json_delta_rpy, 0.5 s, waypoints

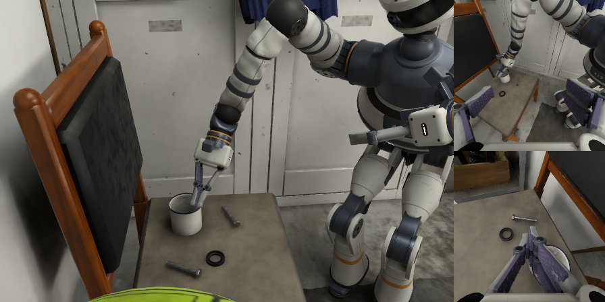R 535 -309 605, 65 13 -75, 33 -93 13, 0. L 441 48 872, -30 -82 -48, -94 35 -2, 120. Camera 1087 231 1187, -67 -55 -50, -63 78 0

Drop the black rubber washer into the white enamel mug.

{"right": {"position": {"x": 19.6, "y": 64.9, "z": -56.8}, "rotation": {"roll": 0.3, "pitch": -0.2, "yaw": 1.3}, "grip": 0.33}, "left": {"position": {"x": 0.0, "y": 0.1, "z": 0.1}}}
